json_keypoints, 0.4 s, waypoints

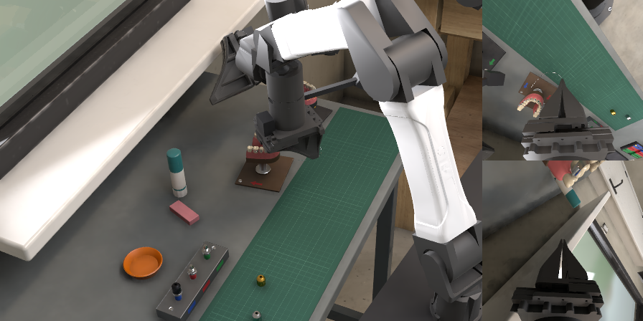R 584 148 928, 49 86 -14, -59 44 68, 2. L 388 137 880, -2 -2 -100, -85 52 1, 0. Camera -134 971 1723, 48 -58 -65, -81 -58 -7
{"right": {"points": [525.8, 44.7, 944.6, 590.4, 143.5, 920.7, 577.7, 153.0, 935.4]}, "left": {"points": [390.4, 139.9, 999.8, 379.1, 142.3, 879.9, 396.2, 131.8, 879.8]}}

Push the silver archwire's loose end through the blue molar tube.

{"right": {"points": [525.7, 44.7, 944.6, 590.5, 143.4, 920.5, 577.5, 153.1, 935.5]}, "left": {"points": [405.6, 149.0, 1001.8, 394.6, 151.8, 881.9, 410.8, 140.0, 881.8]}}
